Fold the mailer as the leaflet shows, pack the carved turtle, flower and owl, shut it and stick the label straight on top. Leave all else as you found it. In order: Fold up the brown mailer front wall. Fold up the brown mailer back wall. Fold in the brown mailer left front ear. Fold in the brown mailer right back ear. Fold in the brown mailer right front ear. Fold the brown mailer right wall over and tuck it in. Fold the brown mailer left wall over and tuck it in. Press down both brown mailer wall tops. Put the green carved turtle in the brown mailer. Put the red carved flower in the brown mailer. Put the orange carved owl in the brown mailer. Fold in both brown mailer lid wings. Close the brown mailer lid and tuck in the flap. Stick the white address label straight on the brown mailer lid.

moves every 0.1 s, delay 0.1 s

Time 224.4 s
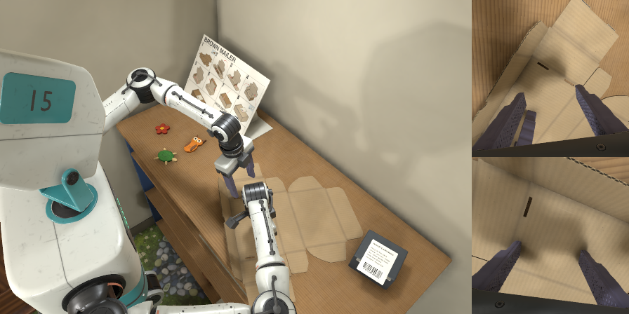C549 R522746376513599506458500591094e519677297 L508723414519598500554489584081e431653452

L515503520495482500504
R499509496 L516506518495482500500
L517511515495483501500
R499510496501499497500 L518515513496483501500
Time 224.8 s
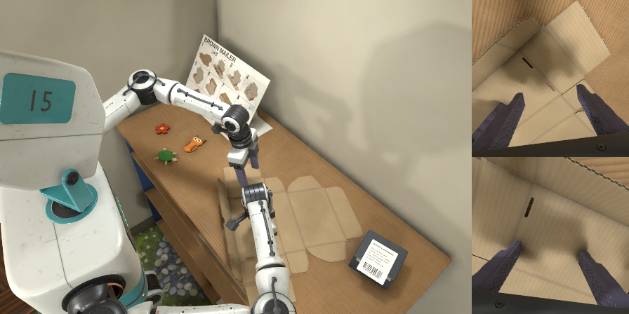C549 R522746376513599507456500590095e519677296 L514725422518598497530497595085e433656452

R499510496503499494500 L519518511496482500500
R499511496503499493500 L519520510496482500500
R499512496503500493500 L519520509496483500500
R499513496503500493500 L520520509496483500500
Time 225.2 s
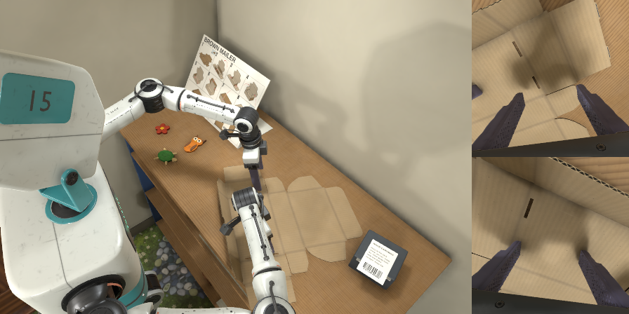C549 R522745376525596512456500590095e519677294 L522733426518598496504504600085e438661448

R499513496502500494500 L520521509496482500500
R499514496501500497500 L520521509496482500500
L518519509496484500500
R500514496 L512512506498490500500
